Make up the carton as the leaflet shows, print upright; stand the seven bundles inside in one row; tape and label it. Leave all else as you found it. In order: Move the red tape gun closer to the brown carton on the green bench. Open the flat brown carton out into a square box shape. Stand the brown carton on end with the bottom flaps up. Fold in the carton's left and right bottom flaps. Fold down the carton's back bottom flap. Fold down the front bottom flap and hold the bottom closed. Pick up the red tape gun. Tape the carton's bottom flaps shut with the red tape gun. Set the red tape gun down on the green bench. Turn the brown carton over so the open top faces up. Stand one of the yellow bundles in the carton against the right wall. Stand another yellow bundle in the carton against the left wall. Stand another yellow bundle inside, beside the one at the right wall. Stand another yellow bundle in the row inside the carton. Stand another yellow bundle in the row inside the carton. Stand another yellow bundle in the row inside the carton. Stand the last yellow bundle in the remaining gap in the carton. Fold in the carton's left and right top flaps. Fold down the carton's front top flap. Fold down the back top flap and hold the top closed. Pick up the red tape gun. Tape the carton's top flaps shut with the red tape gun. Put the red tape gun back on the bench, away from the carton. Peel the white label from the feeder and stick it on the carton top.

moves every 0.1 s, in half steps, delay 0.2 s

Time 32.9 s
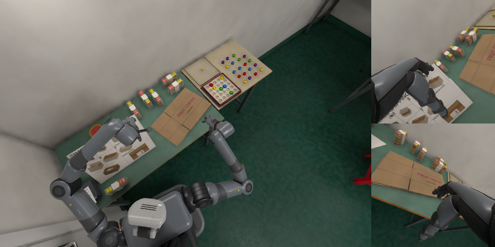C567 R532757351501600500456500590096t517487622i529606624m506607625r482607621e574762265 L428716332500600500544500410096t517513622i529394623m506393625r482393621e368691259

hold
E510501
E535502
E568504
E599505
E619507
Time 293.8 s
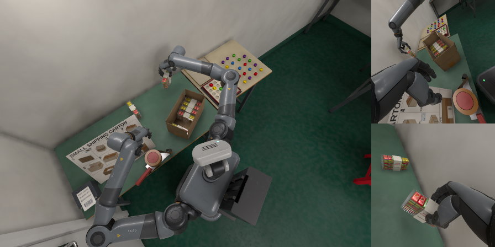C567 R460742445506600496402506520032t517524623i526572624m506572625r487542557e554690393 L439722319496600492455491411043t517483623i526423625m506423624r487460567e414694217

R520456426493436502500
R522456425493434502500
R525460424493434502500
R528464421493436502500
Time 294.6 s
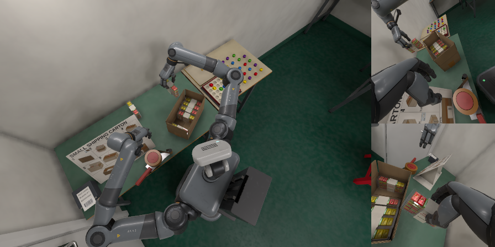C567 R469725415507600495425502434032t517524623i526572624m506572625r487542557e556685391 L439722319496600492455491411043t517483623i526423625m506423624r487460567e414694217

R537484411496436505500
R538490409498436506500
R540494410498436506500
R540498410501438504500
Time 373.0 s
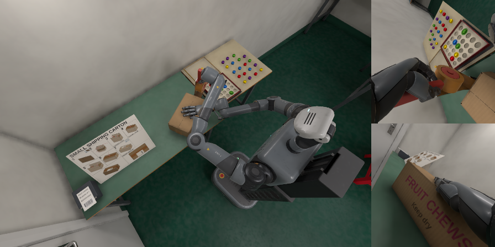C567 R509780383453588495412452493028t554604574i533643596m506653600r478645596e641756394 L520729424450585519442483420016t520469624i525435624m506439623r487444618e509705313

Rm500499500r500499502 L498498497483500507500r501506497
Rm500497503 L498498497483500510500r501507497
Rm500496504 L498498497483500510500r501506497
Rm500500499r500499501 L498498497481500509500t497466485r500506497
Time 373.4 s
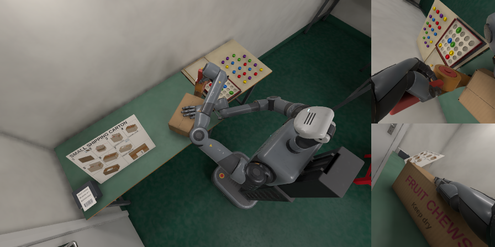C567 R509780384453588495412453493028t554604574i533643596m506654601r478645596e641756394 L520729424447584511443474422016t522470624i525435624m506439622r487446617e512700317

Rm500501498 L495500496485500506500
hold
Ri500497503m500501497
Rm500501497
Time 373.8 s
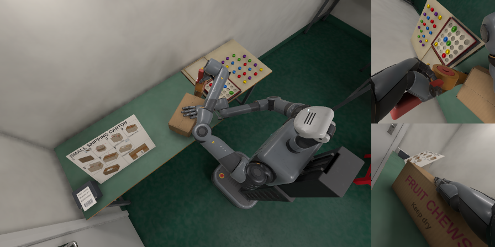C567 R508780384452588496412452493027t554604574i533642597m506652603r478644597e641757394 L521729424443582504443464426017t523470624i525433624m506439622r487450616e515698320

Rm500500497 L495500494
Rm500500497 L495490494
Rm500497500 L494478492
Rm500501497 L492470493
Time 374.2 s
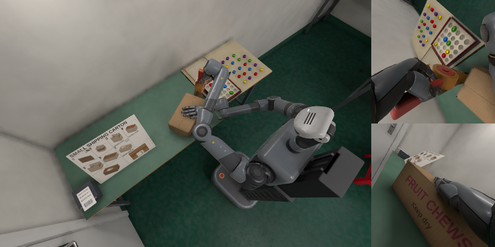C567 R508780384453588496412452493027t554604574i533643597m506653601r478644597e641756394 L521729424443582505443465426017t523470624i525433624m506439622r487450616e515698320

Rm500501501 L491470491
Rm500502500 L494468492
Rm500500502 L495470494
Rm500499502 L500478503502498499500
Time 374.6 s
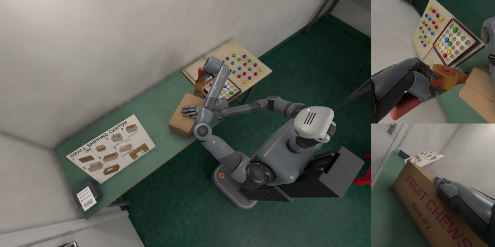C567 R509780384453588496412453493027t554604574i533643596m506653599r478644597e641756394 L520723423443582505443465426017t523470624i525433624m506439622r487450616e515696320

L501484512512498493500
L498476504515498494500
L495464489511500495500m500510495r501507497
L488462474511500495500t499466485m500511495r501508496
